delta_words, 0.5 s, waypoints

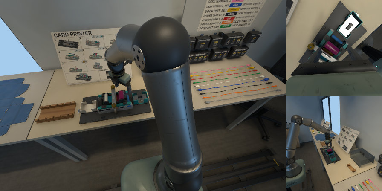R -118 521 485, 5 100 7, 83 0 -55, 87. Base. Head -11 50. Camera 671, 0 77 64, 100 0 0

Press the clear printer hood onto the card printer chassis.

R right 74 up 5 away 135 tipaway 7 ccw 15 tipright 3 close 1 B500500500
